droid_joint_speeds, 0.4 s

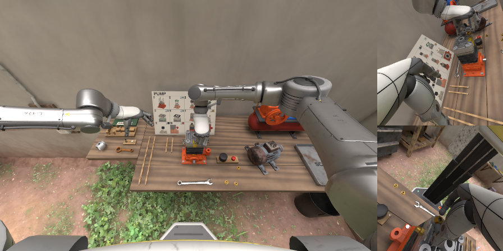R joints 77 34 -82 92 116 -89 -112, 529 -65 218, 3 4 -100, -100 -3 -3, 11, tips 17 32 122, 18 70 124, 7 47 80, -11 44 71. L joints 69 80 -90 129 60 -30 26, 548 234 280, 0 0 -100, -62 79 0, 104, tips 9 10 133, 25 -111 135, 7 -113 136, -11 -113 132. Torso joints 845. Base. Head 0 49. Camera 135 2 781, 66 0 -75, 0 -100 0

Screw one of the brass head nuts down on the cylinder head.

[-0.03, 0.08, 0.01, 0.03, 0.05, 0.19, 0.27, 0.96, 0.003, 0.011, 0.000, 0.004, -0.011, 0.000, 0.000, 0.000, 0.000, 0.000, 0.000, 0.000, -0.01, 0.00, 0.00, 0.00, -0.01, 0.00, 0.01, 0.01, 0.000, 0.000, 0.000, 0.000, 0.000, 0.000, 0.000, 0.000, 0.000, 0.000, 0.000, 0.000, 0.003, 0.000, 0.000, 0.000, 0.00, 0.00]
